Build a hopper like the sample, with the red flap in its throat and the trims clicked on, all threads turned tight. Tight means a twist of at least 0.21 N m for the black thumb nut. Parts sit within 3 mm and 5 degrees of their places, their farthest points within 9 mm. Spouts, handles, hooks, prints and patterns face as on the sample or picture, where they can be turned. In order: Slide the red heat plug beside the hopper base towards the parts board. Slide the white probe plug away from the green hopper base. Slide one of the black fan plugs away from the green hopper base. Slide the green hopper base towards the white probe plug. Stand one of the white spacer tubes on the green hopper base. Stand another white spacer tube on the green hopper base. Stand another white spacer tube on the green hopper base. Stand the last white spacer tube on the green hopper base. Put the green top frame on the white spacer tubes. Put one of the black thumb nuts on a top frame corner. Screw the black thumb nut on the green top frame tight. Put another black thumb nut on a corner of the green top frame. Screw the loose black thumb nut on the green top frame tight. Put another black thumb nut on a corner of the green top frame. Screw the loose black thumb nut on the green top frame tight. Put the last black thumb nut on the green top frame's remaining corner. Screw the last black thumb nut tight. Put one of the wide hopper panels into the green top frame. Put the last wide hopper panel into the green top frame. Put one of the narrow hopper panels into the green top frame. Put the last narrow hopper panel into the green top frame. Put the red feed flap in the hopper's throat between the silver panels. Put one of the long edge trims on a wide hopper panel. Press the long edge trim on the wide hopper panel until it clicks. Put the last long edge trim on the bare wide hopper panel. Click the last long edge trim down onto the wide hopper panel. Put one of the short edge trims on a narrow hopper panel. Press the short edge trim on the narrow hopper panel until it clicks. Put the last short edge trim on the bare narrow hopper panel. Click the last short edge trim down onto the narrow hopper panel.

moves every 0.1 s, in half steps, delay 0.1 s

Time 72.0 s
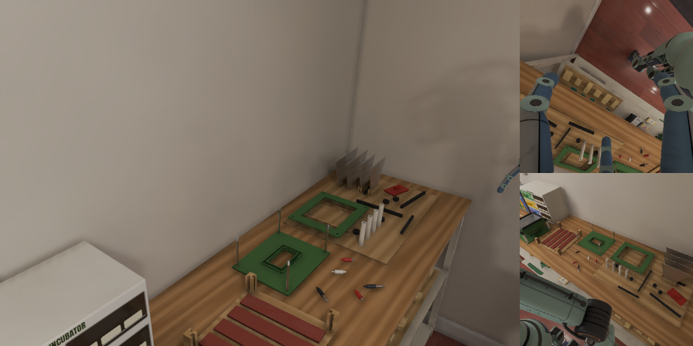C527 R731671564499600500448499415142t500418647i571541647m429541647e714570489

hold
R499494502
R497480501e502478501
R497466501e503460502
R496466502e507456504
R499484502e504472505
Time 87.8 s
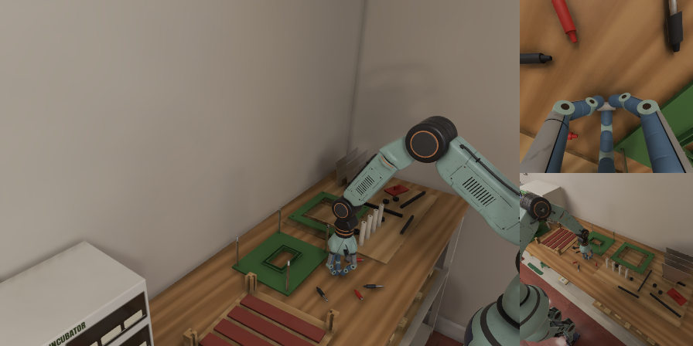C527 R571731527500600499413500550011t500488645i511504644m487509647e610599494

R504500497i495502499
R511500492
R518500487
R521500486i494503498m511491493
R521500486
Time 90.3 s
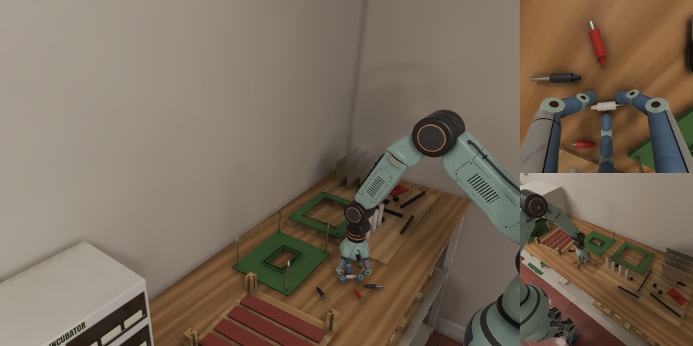C527 R579731520500600499413500550035t500474646i522512646m478513647e613595492

R500478500
R498466499500502500500
R496462498500506500500
R492472494500512500500
R485486490500520500500
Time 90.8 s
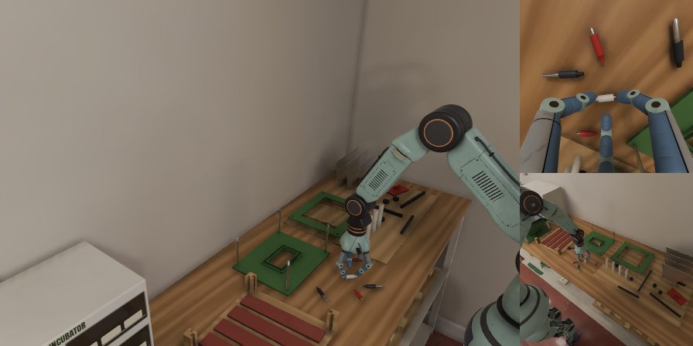C527 R578723520500600499416500554036t500474646i523513647m478513647e615590489

R478496487498526499500
R474498485500530500500
R472498484500534500500
R471498481499534502500
R473500482499534502500
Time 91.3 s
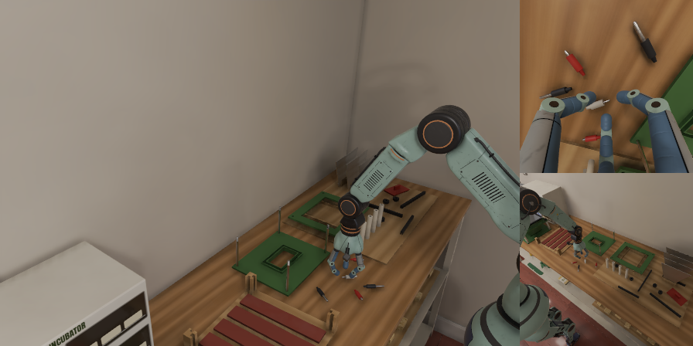C527 R571723515500600499435501576036t500474646i523513647m478513647e613590486

R473498482500534500500
R472498484500532500500
R472498484500532500500
R473498482500534500500
R473498482500534500500
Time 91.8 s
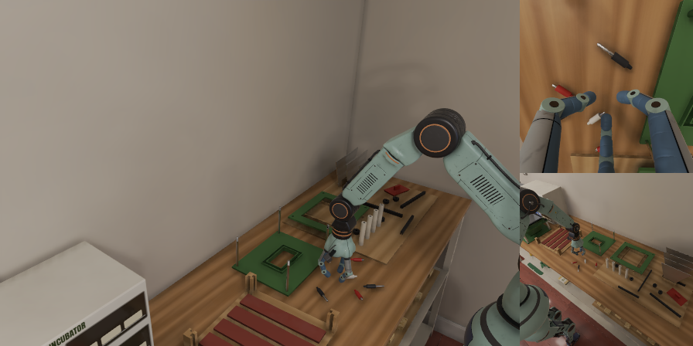C527 R564722511500600499462501593036t500474646i523513647m478513647e609591483

R473498482500534500500
R475498483500532500500
R474498485499532502500
R472498484499534502500
R472498484500534500500
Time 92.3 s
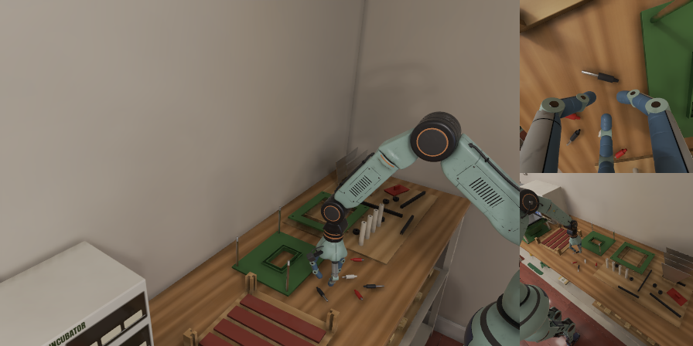C527 R557722506499600499494501600036t500474646i523513647m478513647e606593480

R475498483500530500500
R478500485500526500500
R484500492500520500500
R491500496500512500500
R497500496
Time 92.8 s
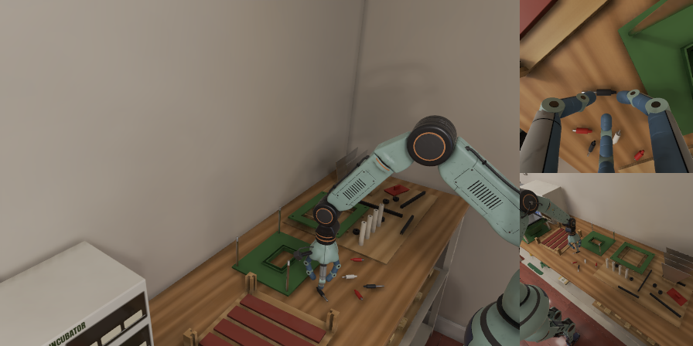C527 R551721503500600499515501599036t500474646i523513647m478513647e604594478

hold
hold
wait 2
R499514497500502500500
R500528496
R500534496500502500500
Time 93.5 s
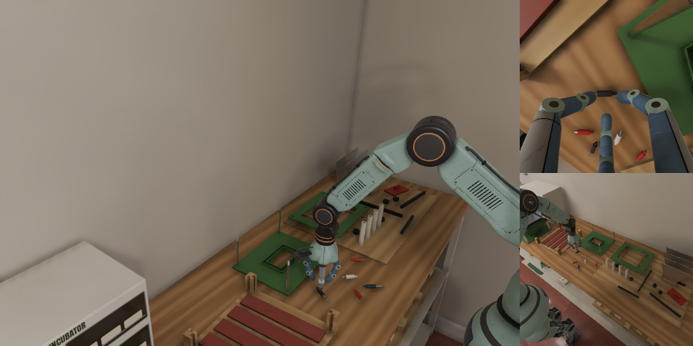C527 R552723502500600499516501599036t500474646i523513647m478513647e602596478

R499530497
R501528498
R500524500
R500514500
hold
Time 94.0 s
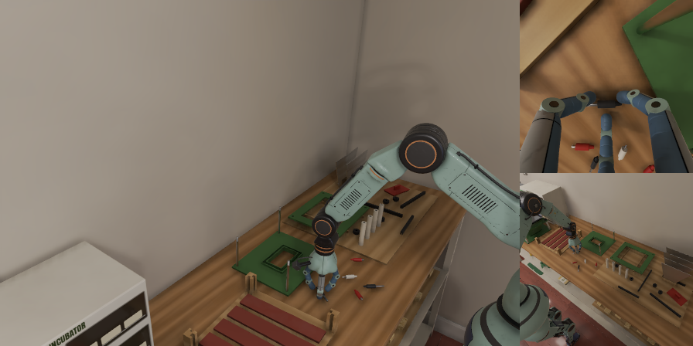C527 R551731502500600499517501599036t500474646i523513647m478513647e600600479

hold
Rt500504500i495498500m504498500
hold
Rt500504500i495497500m504497500
Rt500504500i495497500m504497500
Rt500504500i495497500m504497500
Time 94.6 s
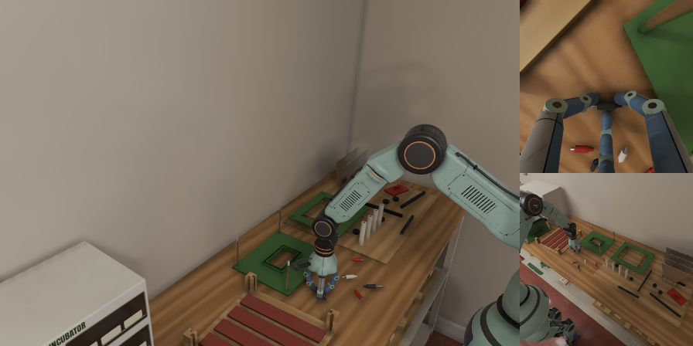C527 R551731502500600499517501599026t500479646i518510647m482510647e600600479

Rt500504500i495497500m505498500
Rt500504501i495497500m505498500
Rt500504501i499499500m501500500
Rt500505500
Rt500507499
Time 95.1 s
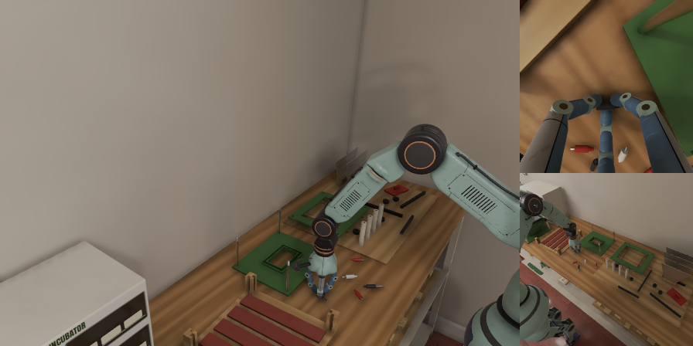C527 R551731502500600499517501599017t500484647i514508648m485509647e600600479

Rt500507499
Rt500502498i494497497m506496497
Rt500503497i491495495m511493494
Rt500507496i488494494m515491492
Ri491497496m514492493
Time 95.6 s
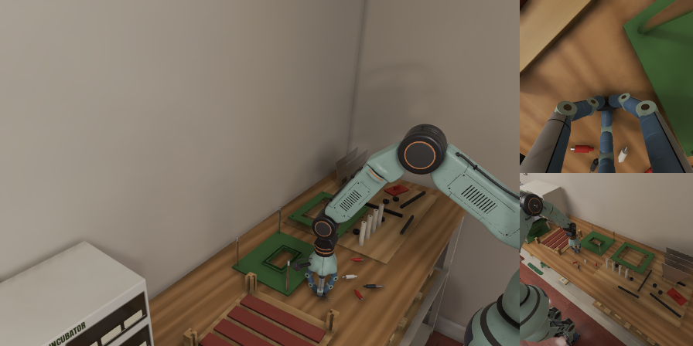C527 R551731502500600499517501599010t500488646i510504645m485509647e600600479

Rt500504498i497502500m510493495
R501500498i498504500m508493496
R507500495i497504500m509492495
R514500489i497504500m510491494
R521500486i495499498m509494496
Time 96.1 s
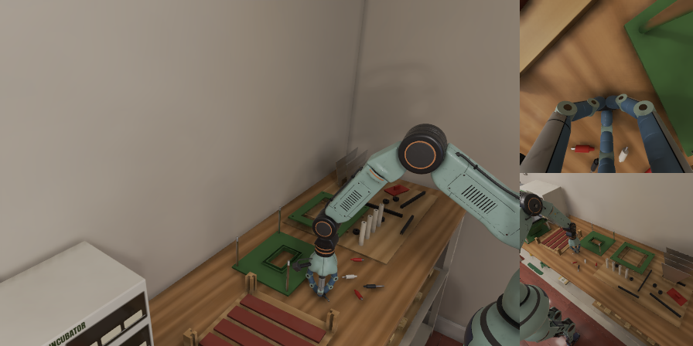C527 R552731501500600499517501599008t500490645i509503644m486509647e600599479

R521500486
R521502486
R519502485
R519500485
R518500487t500504498i494500497m509494495
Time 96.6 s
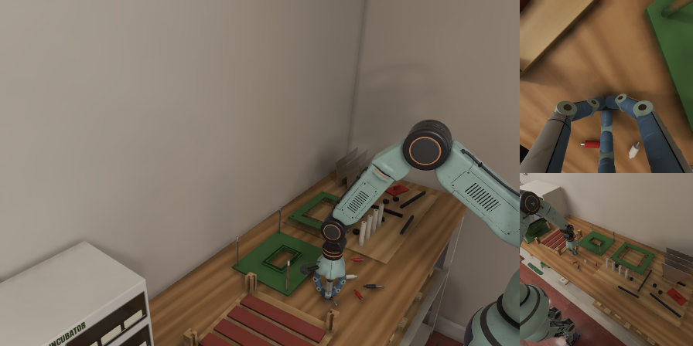C527 R558731497500600499517501599008t500490645i509502644m486509647e602596477

R511500492i494499497m510493494
R504500497t500503498i496500498m508494495
Rt500503499m508494496
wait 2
Rt500501499i497502499m507495496
Rt500494500i504506501m500499498
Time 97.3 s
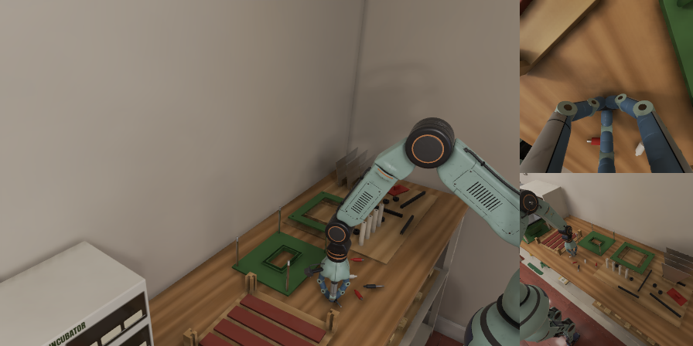C527 R560731496500600499517501599008t500490645i509502644m486509647e602595477

Rt500486501i512510502m493503499
Rt500484501i514511502m491504500
Ri512509502m491504501
Ri506504501m495503501
Rm498501500
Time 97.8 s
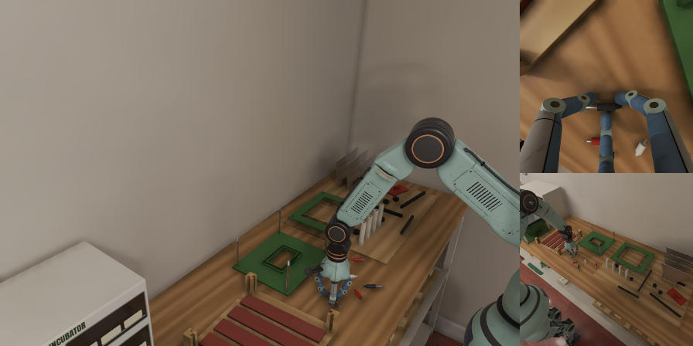C527 R560731496500600499517501599036t500474646i522513646m477513646e602595477

hold
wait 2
R500490500
R500472500
R498454504500502500500
R495440506500506500500
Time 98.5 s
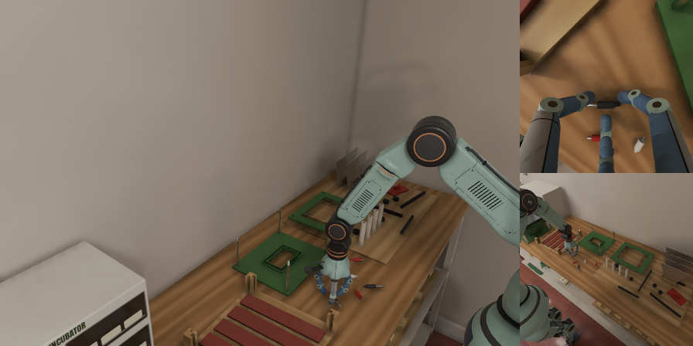C527 R560727496500600499517501598038t500473646i523514647m476513646e605592476

R480444528499520497500
R459464560498540495500
R444486582498552495500
R437494587498556495500
R437494587498558495500
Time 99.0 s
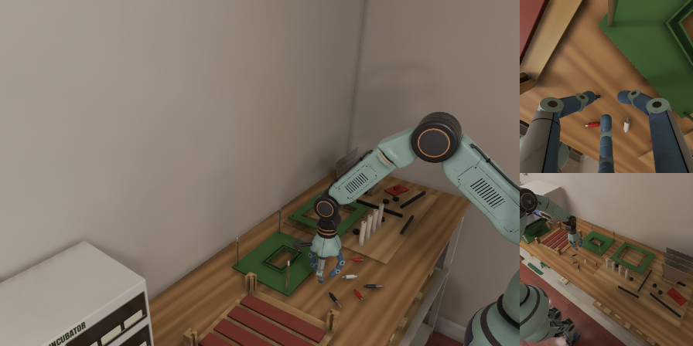C527 R550716510503600497548501588038t500473646i523514647m476513646e603597482

R440496584499556493500
R440496584501556494500
R439496583503554495500
R447496572502546496500
R460496554502534496500
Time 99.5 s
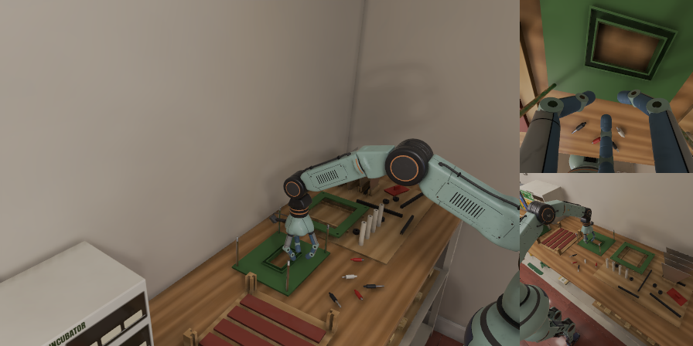C527 R534715532508600494585497552038t500473646i523514647m476513646e595623493

R477496533501522498500
R488498514
R496498504502502501500
hold
hold
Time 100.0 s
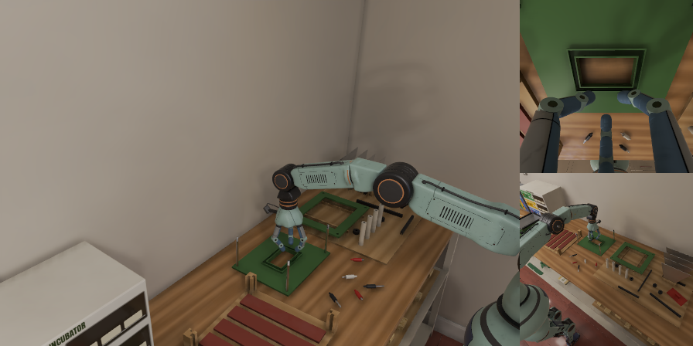C527 R529714538508599493592495540038t500473646i523514647m476513646e594633495

hold
R501518498
R501534498499498497500
R501544498497498496500
R502544501497500496500
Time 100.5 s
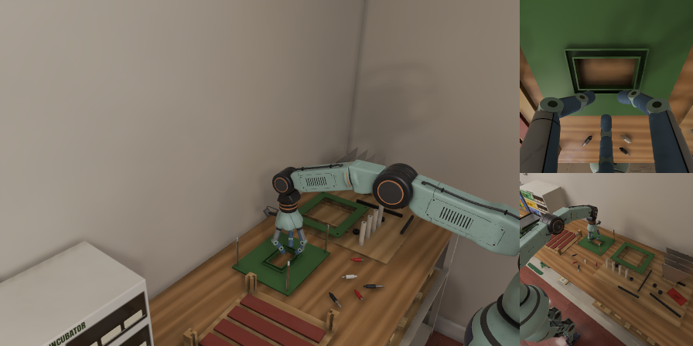C527 R529719538509599493591494541038t500473646i523514647m476513646e593638495

R502536501
R500530500
R500526500
R500524500
R500514500
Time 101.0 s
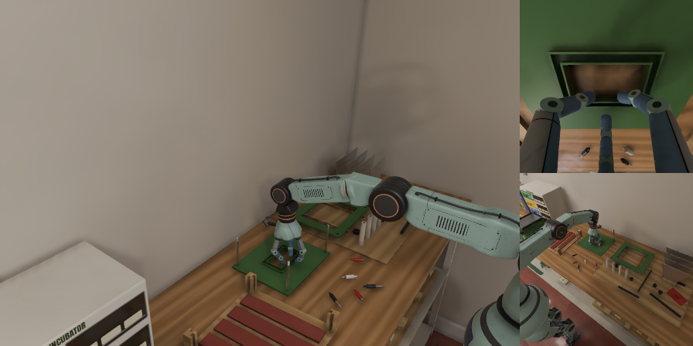C527 R530728538511599492591494540038t500473646i523514647m476513646e593646496

hold
hold
hold
Rt500504500i496497500m504498500
hold
Rt500504500i495497500m504498500
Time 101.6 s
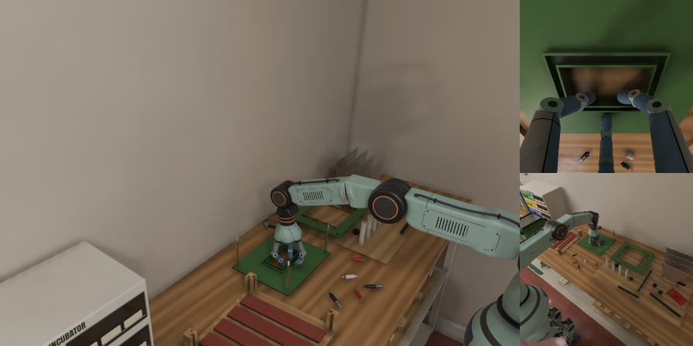C527 R530729538511599492591494540034t500475646i522513647m478512646e593646496

Rt500504500i495497500m504498500
Rt500504500i495498500m504498500
Rt500504501i495497500m504498501
Rt500504500i495497499m504498500
Rt500505500i495497500m505497500
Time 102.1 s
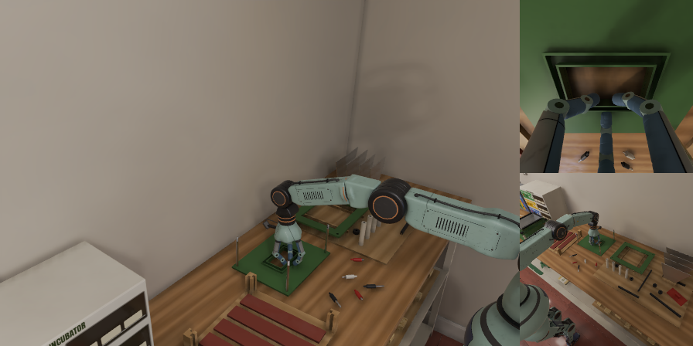C527 R530729538511599492591494540022t500481647i516509647m482510647e593646496

Rt500505500i494498500m501499500
Rt500505500i494498499m501499499
Rt500506500i493497499
Rt500507499i493497499
Rt500507499i493497499m502499499
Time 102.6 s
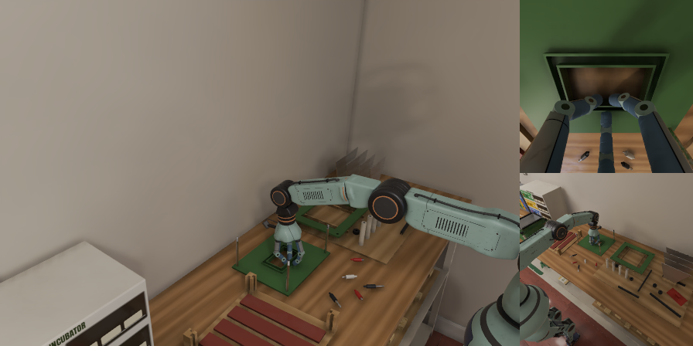C527 R529729538510599492591494540016t500486648i512505648m482510647e593646496

Rt500508498i492497498
R503502499498500499500t500509498i493498498m502499499
Rt500509495i489496494m509495496
Rt500521487i474487481m525485485
Rt500531477i464482465m537478470
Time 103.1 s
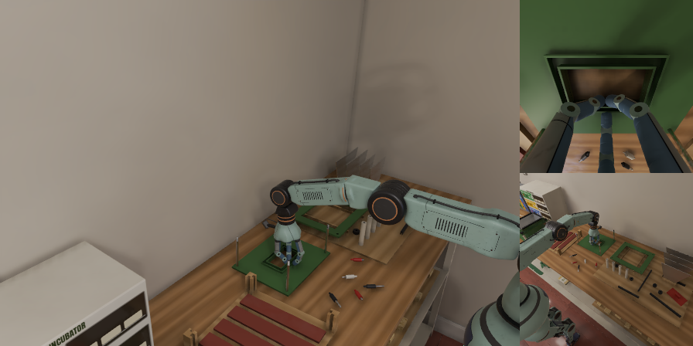C527 R529729538510599491591494540010t500490648i507501647m482511647e593647496

R506502496499500497500t500533474i462482460m540477465
R511502492496500494500
R518502487i463483461
R528502480
R536502473496498496500
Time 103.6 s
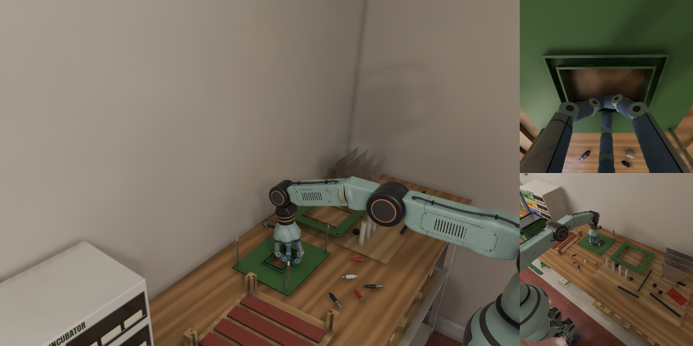C527 R530729538511599491592493540007t500490647i506498645m484509646e593643496

R540504469i463485462m535480470
R542506465
R545506464
R545506462
R545506462
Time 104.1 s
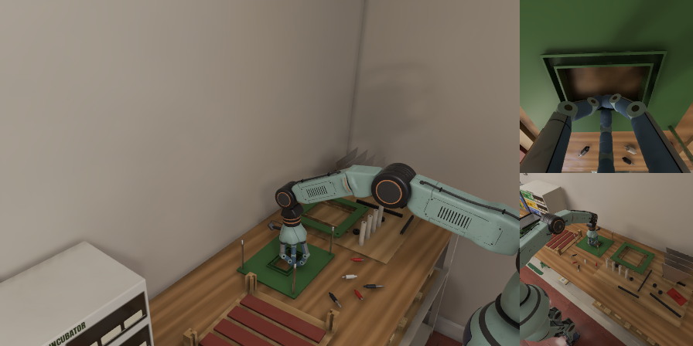C527 R535729534512599491592493539007t500488647i506495645m487507644e594630495

R545506462
R547506463
R547506463
R547506463
R542506465
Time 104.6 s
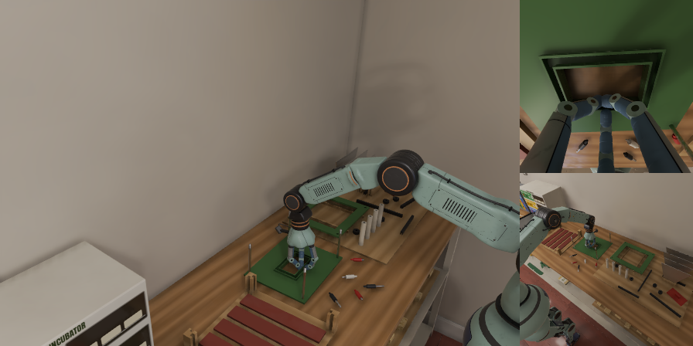C527 R542729529512599491592493539007t500487647i506495645m487507644e597621493

R537506471
R527506478
R519506485
R514506489
hold
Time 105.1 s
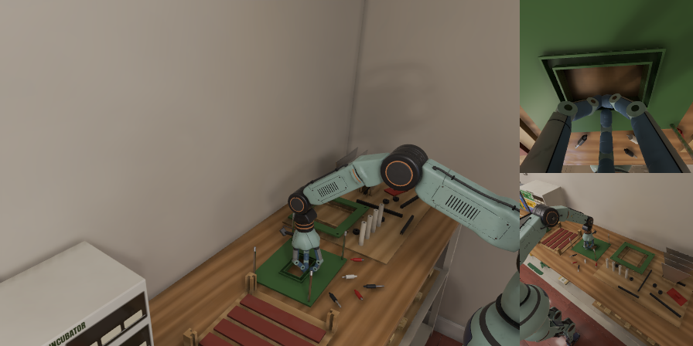C527 R545729527513599490592492539007t500488647i506495645m487507644e597619493

hold
hold
hold
hold
hold
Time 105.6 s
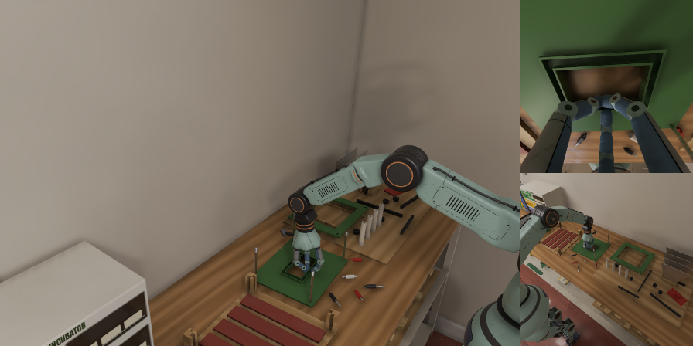C527 R545729526514599489591492540007t500488647i506496645m487508644e597620493

R512506490
R518506487
R521506484
R522506482
R518506487
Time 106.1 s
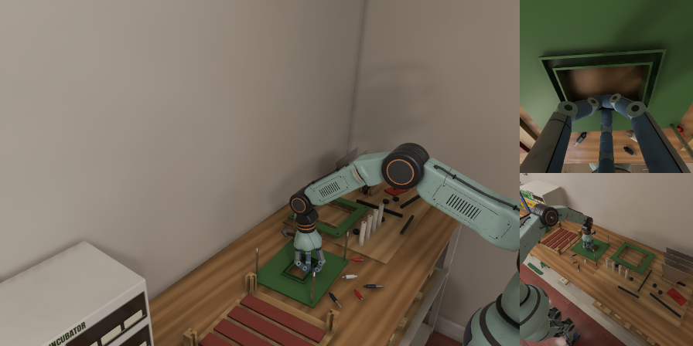C527 R546729526513599490591492540007t500488647i506495645m487508644e598617492

R511506492
R504506497498498499500
R500506500
hold
R500506500m535479469
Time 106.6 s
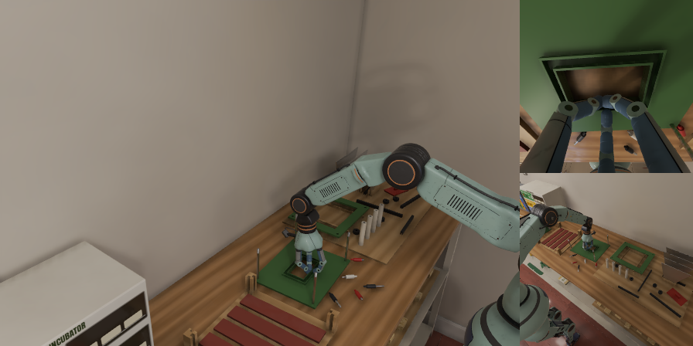C527 R547729525514598489591492540006t500489647i506496645m487508644e597618492

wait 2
Rt500530478i468486468m532481473
Rt500513490i486496487m517489488
Rt500491498i510510499m497501499
Rt500483500i520515502m489505502
Rt500483502i518514504m487506503
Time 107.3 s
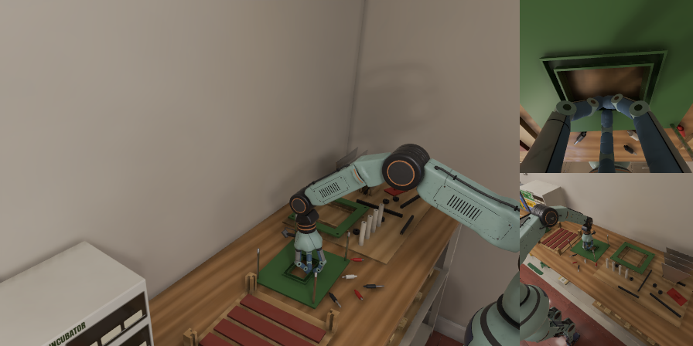C527 R546729525514598489591492540011t500486644i509500643m486509643e597618493

Ri512511503m487506504
Rt500497500m495502501
Ri501503500m500501500
R500492500m502499499
R500476500m502499500
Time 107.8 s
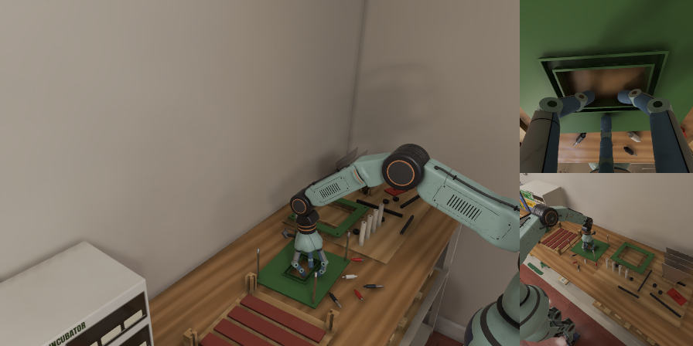C527 R547729525513598489591492540041t500472646i524514646m474515647e597618492

R500460500
R500446500
R500432500
R500414500
R500416500
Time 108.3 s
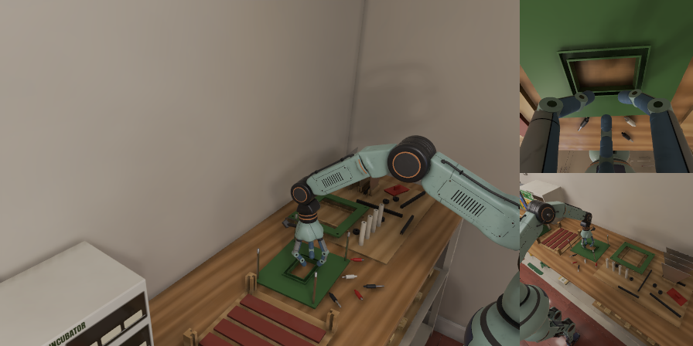C527 R546715525513599489591492540040t500472646i524514646m476514647e601608490

R503432499
R502458501
R500482500
hold
hold
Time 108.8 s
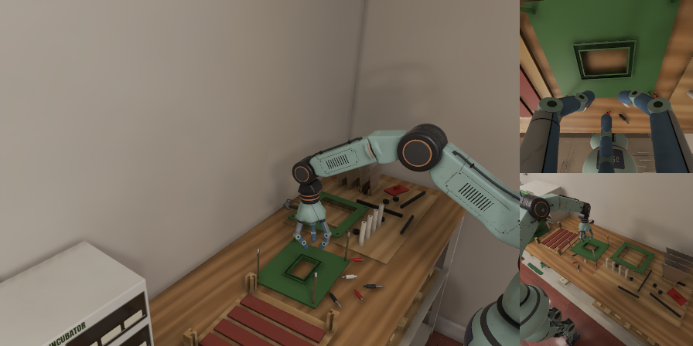C527 R547702525513599489591492540040t500472646i524514646m476514647e603603488

R500502500
hold
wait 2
R504482502500498500500t500502500i498498500m504498499
R511464510502494501500t500508497i490494496m512493495
R537464529503480504500t500503499i496497499m505497498
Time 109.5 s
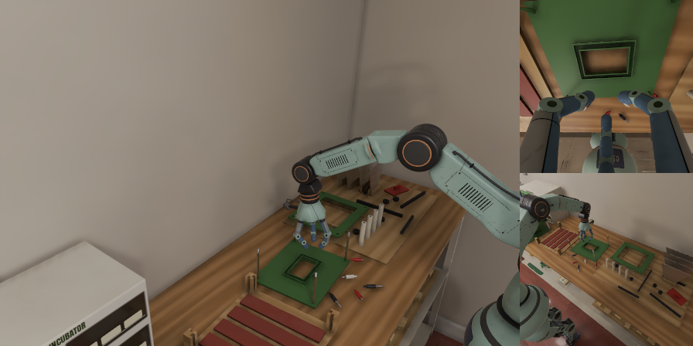C527 R547699526513599490591492542037t500473646i523513646m478513646e605601488

R564474547504464506500t500508498i489494496m510494496
R577480561503456508500t500497502i504502502m494503502
R582484565503452508500m493504503
R582488565505452507500i507504503
R583488566508452506500
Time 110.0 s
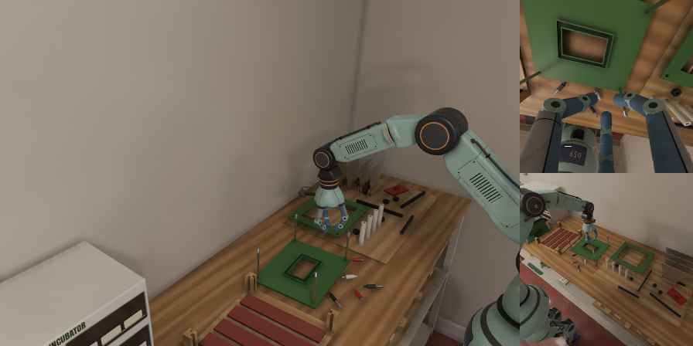C527 R565693541508600497570496571032t500475646i520512646m479512646e618589491

R583488563507452504500
R584488564508452502500
R582488565508452502500
R580492564508452502500
R571514555509458500500
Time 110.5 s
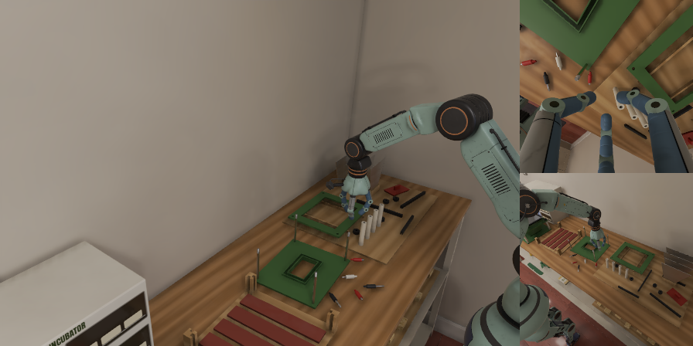C527 R588690559503600507532493594035t500474646i522513647m478513647e631583495

R556538544507468499500
R529548523503482499500
R508544506
R500528500
hold
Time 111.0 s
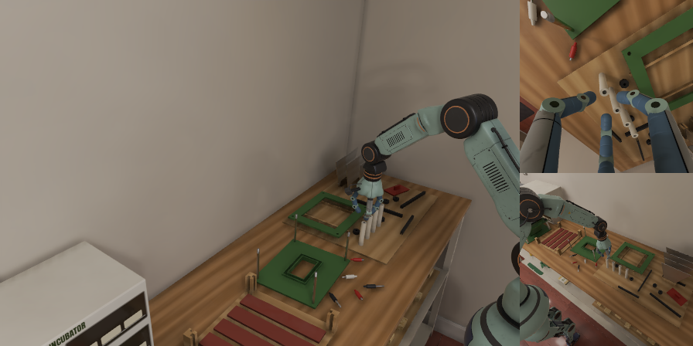C527 R598700567501599511512489599035t500474646i522513647m478513647e632587500

R500500500502500501500
hold
hold
R500516500t500504500i497498500m503498500
R499532502t500503499i495497498m504498498
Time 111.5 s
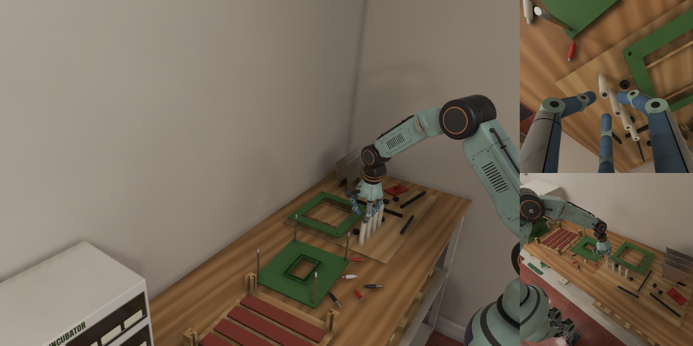C527 R598700567501599512512488599035t500474646i522513647m478513647e632587500

R499538502t500503500i497498500m503499500
R497538501t500502499i497498499m503498499
R498536499t500501501i500500501m500500501
R500534500t500502500i497498499m503498499
R501520498t500499501i501501501m499501501
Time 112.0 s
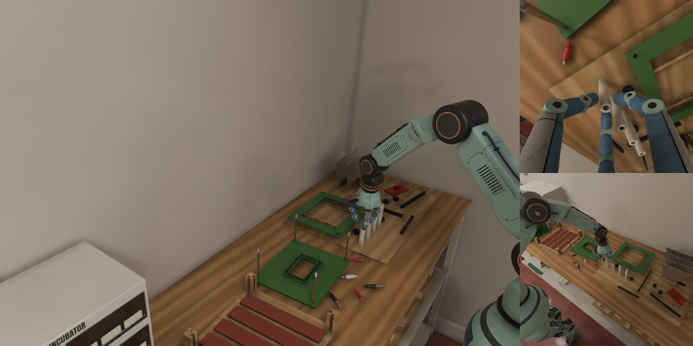C527 R597711567501599512513488599027t500478646i518510646m481511646e630592504

Rt500499500
R500500500m499501501
hold
Rt500505500i495497500m504497500
Rm505497500
Rt500505500i495497500m505497500
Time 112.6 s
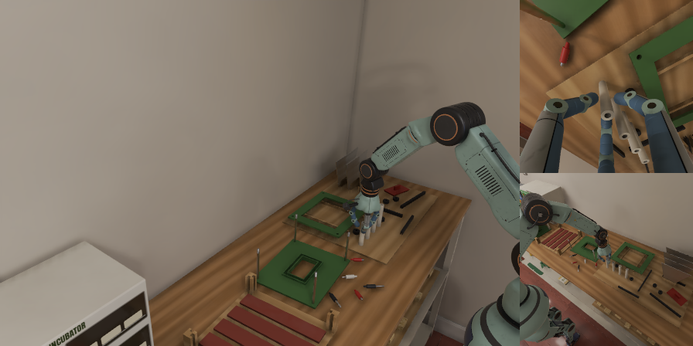C527 R597712567501599512513488599023t500480647i517510647m483510647e630593504

Rt500505500i495497500m505497500
Rt500505500i495497500m505497500
Rt500501500i498499499m502499499
Rt500503498i494497496m506497496
Rt500506496i490494494m510494494
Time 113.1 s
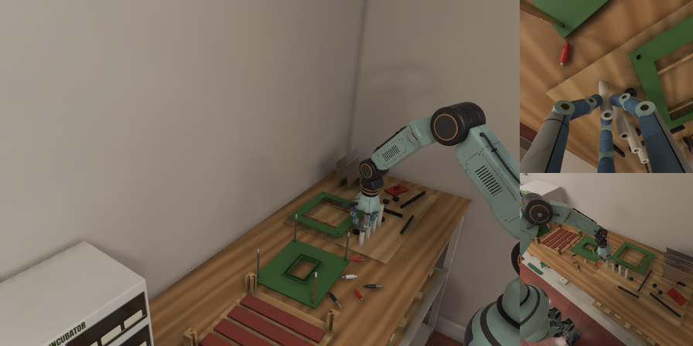C527 R597712567501599512513488599015t500484647i513507648m487508647e630592504

R500498500t500509495i488493493m512493493
R500484500i489494494
R500468500m511494494
R500460500
R496460498
